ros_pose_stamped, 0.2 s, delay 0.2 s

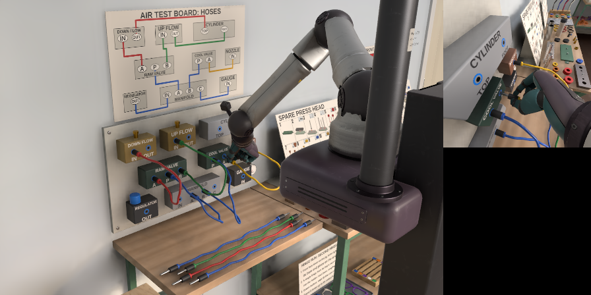R 612 -143 1047, 59 11 -80, 0 -99 -14, 0, tips 15 36 124, 16 58 125, 7 44 68, -10 41 60, -21 40 54. Base. Camera -405 790 1604, 71 -61 -35, -66 -75 0
pose: {position: {x: 0.6120, y: -0.1432, z: 1.0467}, orientation: {x: -0.949, y: 0.023, z: -0.307, w: 0.066}}
gripper: {position: 0.0000}
thumb: {thumb_x: 0.0149, thumb_y: 0.0358, thumb_z: 0.1241}
index: {index_x: 0.0163, index_y: 0.0576, index_z: 0.1253}
middle: {middle_x: 0.0065, middle_y: 0.0436, middle_z: 0.0679}
ring: {ring_x: -0.0095, ring_y: 0.0406, ring_z: 0.0599}
little: {little_x: -0.0206, little_y: 0.0398, little_z: 0.0543}
base: {forward: 0.0000, left: 0.0000, turn_left: 0.000}

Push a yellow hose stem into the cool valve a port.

pose: {position: {x: 0.6227, y: -0.1410, z: 1.0514}, orientation: {x: -0.949, y: 0.022, z: -0.307, w: 0.067}}
thumb: {thumb_x: 0.0197, thumb_y: 0.0728, thumb_z: 0.1041}
index: {index_x: 0.0230, index_y: 0.0221, index_z: 0.1044}
middle: {middle_x: 0.0065, middle_y: 0.0435, middle_z: 0.0653}
ring: {ring_x: -0.0096, ring_y: 0.0411, ring_z: 0.0571}
little: {little_x: -0.0207, little_y: 0.0398, little_z: 0.0520}
base: {forward: 0.0001, left: 0.0000, turn_left: 0.000}
